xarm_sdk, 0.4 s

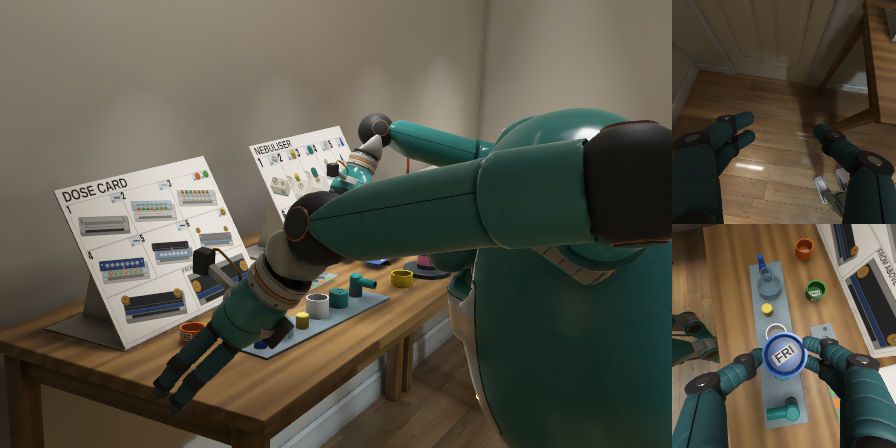R 358 -431 148, 34 41 -85, 79 -61 2, 38, tips 0 -28 145, 12 27 146, -12 27 146. L 451 342 203, 58 -21 -79, -34 -94 0, 65, tips 0 42 146, 12 -40 147, -12 -40 147. Base. Camera 257 1186 602, 5 -97 -25, -100 -6 3
right.set_servo_cartesian([358.0, -431.1, 147.6, 178.7, -32.2, 53.3])
right.set_gripper_position(255)
right.move_thumb(0.0, -28.0, 144.5)
right.move_index(11.5, 26.9, 146.2)
right.move_middle(-11.5, 27.1, 146.0)
left.set_servo_cartesian([451.3, 342.4, 203.3, -179.9, -38.0, -19.7])
left.set_gripper_position(439)
left.move_thumb(0.0, 41.8, 145.8)
left.move_index(11.5, -40.4, 146.6)
left.move_middle(-11.5, -40.4, 146.5)
base.move(0.0, 0.0, 0.0)

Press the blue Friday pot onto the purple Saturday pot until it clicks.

right.set_servo_cartesian([350.0, -439.3, 147.1, 178.7, -32.2, 49.5])
right.set_gripper_position(156)
right.move_thumb(0.0, -0.1, 133.4)
right.move_index(11.5, 3.9, 139.1)
right.move_middle(-11.5, 4.1, 138.9)
left.set_gripper_position(441)
left.move_thumb(0.0, 41.7, 145.8)
left.move_index(11.5, -41.5, 146.6)
left.move_middle(-11.5, -40.8, 146.6)
base.move(0.0, 0.1, 0.0)
